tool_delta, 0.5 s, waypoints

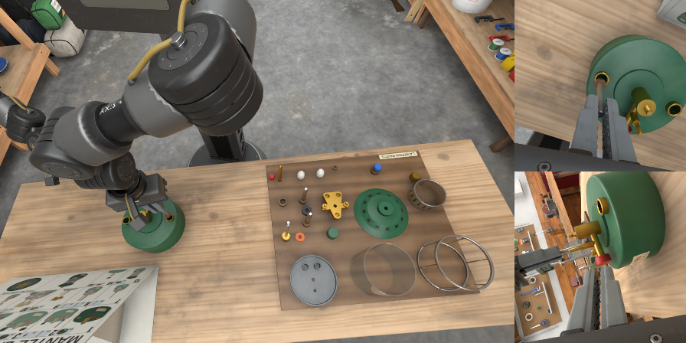R -454 613 283, 81 31 -50, -26 95 16, 4. L -285 571 195, 0 100 0, -97 0 -23, 7. Base. Camera 735, -6 89 45, 100 6 0

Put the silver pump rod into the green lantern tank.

R500500500500500500503 L501502507500500500494 B500500500
